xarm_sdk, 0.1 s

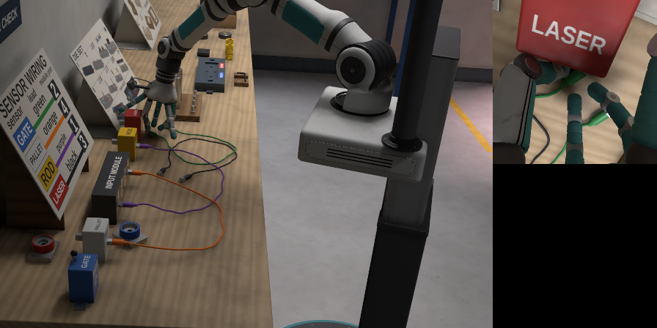R 707 -205 38, 16 17 -97, -30 -93 -21, 30, tips 0 -23 147, 111 -36 131, 14 19 147, -14 18 147, -113 -37 129. Base. Camera -67 1551 902, 23 -86 -46, -96 -29 7
arm.set_servo_cartesian([706.9, -204.7, 37.8, -167.8, -5.9, -19.2])
arm.set_gripper_position(163)
arm.move_thumb(0.0, -23.2, 146.8)
arm.move_index(111.1, -36.1, 130.9)
arm.move_middle(13.8, 19.0, 146.7)
arm.move_ring(-13.8, 18.2, 146.5)
arm.move_little(-112.9, -36.8, 129.1)
base.move(0.0, 0.0, 0.0)

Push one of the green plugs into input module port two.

arm.set_servo_cartesian([708.0, -205.9, 22.0, -167.9, -6.1, -19.2])
arm.set_gripper_position(161)
arm.move_thumb(0.0, -23.8, 146.9)
arm.move_index(112.8, -36.7, 129.3)
arm.move_middle(14.1, 19.0, 146.4)
arm.move_ring(-13.9, 18.2, 146.6)
arm.move_little(-112.9, -36.8, 129.3)
base.move(-0.1, 0.0, 0.0)
